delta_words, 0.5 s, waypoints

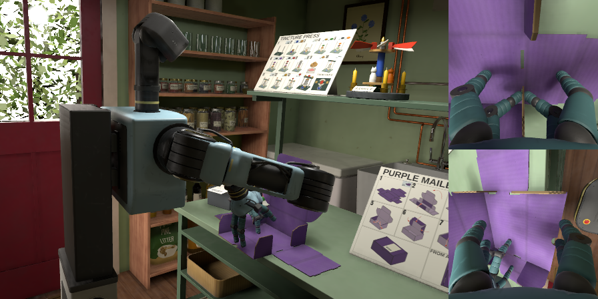R 115 452 1083, 40 88 24, -74 47 -48, 112, tips 18 -66 131, 19 65 132, -19 65 132, -19 -66 131. L 124 500 1248, 12 99 8, -54 0 84, 101, tips 18 59 132, 19 -58 131, -19 -6 126, -19 7 127. Base. Camera 518, 1 18 98, 100 -4 0

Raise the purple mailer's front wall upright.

R left 23 down 39 near 13 tipaway 18 tipright 26t500501500i500501500m500501500r500500500 L down 11 away 1 tipaway 0 open 2t500500500i500498500m500512494r500488494 B500500500
